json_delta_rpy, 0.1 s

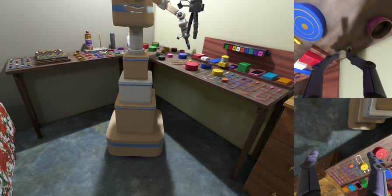R 307 -338 1035, 0 0 -100, 0 100 0, 126, tips 0 -74 146, 0 74 147. L 494 405 815, 38 -1 -92, 3 100 0, 17, tips 0 16 146, 0 -17 146. Base. Camera 82 -1216 1142, 1 87 -49, 100 1 3

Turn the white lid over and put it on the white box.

{"left": {"position": {"x": 10.5, "y": 6.1, "z": -6.3}, "rotation": {"roll": 0.0, "pitch": 0.0, "yaw": 2.2}, "grip": 0.02}}
